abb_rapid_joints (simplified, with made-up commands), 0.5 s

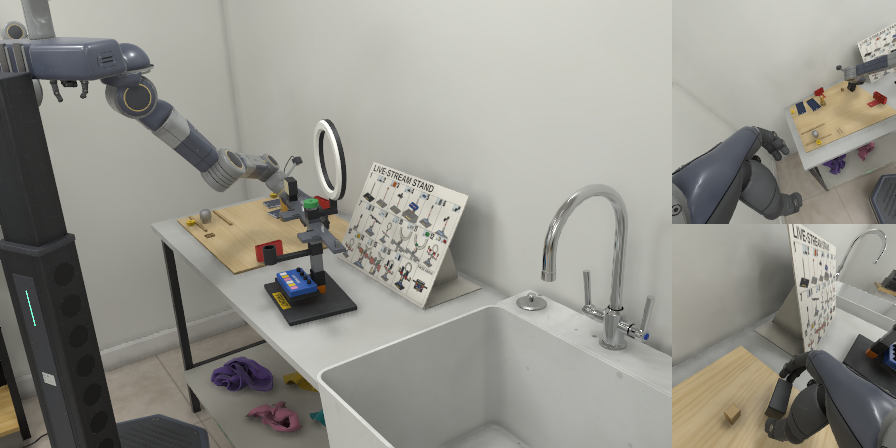R joints 29 43 -63 44 -3 -78 136, 579 -381 63, 34 -9 -94, -27 -96 0, 59, tips 15 10 125, 23 84 126, 6 83 125, -10 40 66, -21 39 60. L joints 76 67 -30 110 95 -115 4, 348 329 493, -8 -16 -98, -91 42 0, 55, tips 15 -12 125, 24 -82 126, 6 -82 126, -10 -40 66, -21 -39 59. Torso joints 741. Base. Camera -1112 -1471 828, 80 48 -36, 49 -87 -8
T_ROB_R: MoveAbsJ [28.9,42.7,-63.3,43.7,-2.9,-77.7,136.3], v10, fine, tool0;
T_ROB_R: g_MoveTo 58.6;
T_ROB_R: Set_thumb [15.1,10.1,124.6];
T_ROB_R: Set_index [23.3,84.0,125.7];
T_ROB_R: Set_middle [6.4,83.4,125.4];
T_ROB_R: Set_ring [-9.8,40.2,66.5];
T_ROB_R: Set_little [-21.2,39.0,59.8];
T_ROB_L: MoveAbsJ [76.4,67.1,-30.1,110.1,95.3,-115.3,4.0], v10, fine, tool0;
T_ROB_L: g_MoveTo 54.8;
T_ROB_L: Set_thumb [14.7,-12.0,124.6];
T_ROB_L: Set_index [24.0,-82.1,125.5];
T_ROB_L: Set_middle [6.0,-81.6,125.7];
T_ROB_L: Set_ring [-10.1,-40.3,66.0];
T_ROB_L: Set_little [-21.3,-38.8,59.3];
Set_torso [740.9];
Set_base [0.0,0.0,0.0];

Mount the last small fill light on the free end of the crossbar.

T_ROB_R: g_MoveTo 42.1;
T_ROB_R: Set_thumb [15.2,17.1,124.6];
T_ROB_R: Set_index [23.3,74.8,125.7];
T_ROB_R: Set_middle [6.3,73.3,125.4];
T_ROB_R: Set_ring [-9.8,40.2,66.7];
T_ROB_R: Set_little [-21.0,38.9,60.0];
T_ROB_L: g_MoveTo 55.3;
T_ROB_L: Set_thumb [14.6,-12.1,124.6];
T_ROB_L: Set_index [24.0,-82.2,125.5];
T_ROB_L: Set_middle [6.0,-81.4,125.6];
T_ROB_L: Set_ring [-10.1,-40.3,65.6];
T_ROB_L: Set_little [-20.6,-38.9,58.8];
